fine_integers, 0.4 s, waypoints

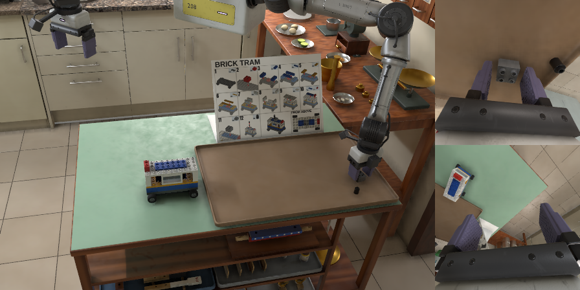R 593 -139 437, 0 0 -100, 0 -100 0, 94. L 199 653 33, 0 1 -100, -78 63 0, 47. Base. Camera 1385 711 958, -71 -36 -61, -47 88 4
59306,-13945,43711,31408,-5,5,9400,19910,65286,3324,-13496,28332,103,4733,0,0,0

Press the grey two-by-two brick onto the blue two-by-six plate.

59309,-13952,43715,31410,-6,5,9400,19903,65261,2583,-13472,28259,41,733,16,4,-4
